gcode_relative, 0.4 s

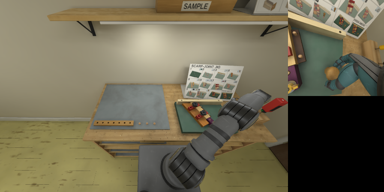R 348 -425 952, -39 32 -86, 67 -55 -50, 44, tips 13 11 105, 20 67 105, 6 67 105. Base. Head 0 49. Camera 18 157 1544, 66 0 -75, 0 -100 0

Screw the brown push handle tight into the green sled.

G91 G1 X1.2 Y3.8 Z0.4 A-0.1 B-0.3 C48.7 S43.9
